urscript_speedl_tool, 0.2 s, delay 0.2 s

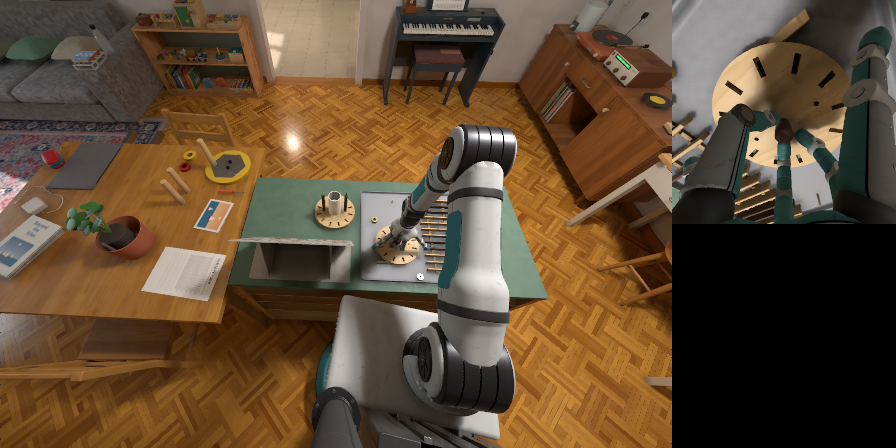R 268 943 480, 0 100 0, 3 0 100, 29, tips 0 -22 147, 108 -36 133, 13 19 147, -13 19 146, -113 -37 129. Base. Camera 995, 0 86 51, 100 0 0

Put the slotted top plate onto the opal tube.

speedl(in_tool([0.004, -0.001, 0.003, 0.00, 0.00, 0.00]), a=5)
rq_move(248)
set_thumb([0.000, 0.015, 0.000])
set_index([0.000, 0.000, 0.000])
set_middle([-0.008, -0.012, 0.001])
set_ring([0.007, -0.010, 0.000])
set_little([0.000, 0.000, 0.000])
set_base([0.000, 0.000, 0.00])
